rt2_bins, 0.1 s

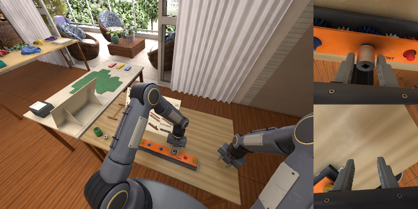R 402 -239 900, 0 0 -100, -57 -82 0, 37. L 382 36 854, -41 -2 -91, 6 -100 0, 36. Base. Camera 50 28 1596, 66 25 -71, 35 -94 0

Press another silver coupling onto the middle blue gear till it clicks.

0 128 128 128 128 128 128 170 128 128 128 128 128 128 158 128 128 128
